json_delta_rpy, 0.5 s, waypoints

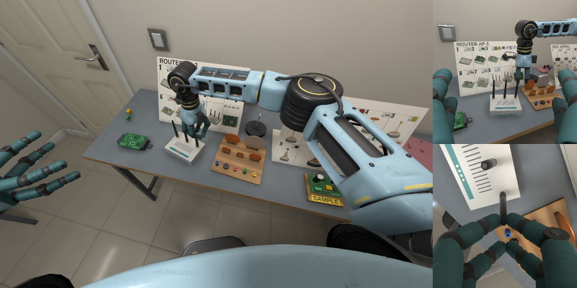R 508 5 1000, -6 -7 -100, 59 -81 3, 3, tips 18 -11 131, 19 9 132, -19 7 131, -19 -6 131. L 339 303 1181, 71 -70 -7, -70 -71 7, 112, tips 19 66 131, 19 -66 131, -19 -66 131, -19 66 131. Base. Camera 124 -9 1458, 57 -8 -81, -14 -99 0

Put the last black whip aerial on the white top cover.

{"right": {"position": {"x": 0.2, "y": 22.1, "z": -0.7}, "rotation": {"roll": -0.1, "pitch": 0.0, "yaw": -78.1}, "grip": 0.00, "thumb": {"thumb_x": 0.4, "thumb_y": 3.5, "thumb_z": -1.4}, "index": {"index_x": 0.0, "index_y": -6.1, "index_z": -2.7}, "middle": {"middle_x": 0.0, "middle_y": -3.8, "middle_z": -1.4}, "ring": {"ring_x": 0.0, "ring_y": 3.3, "ring_z": -1.5}}, "base": {"forward": 0.0, "left": -0.1, "turn_left": 0.0}}
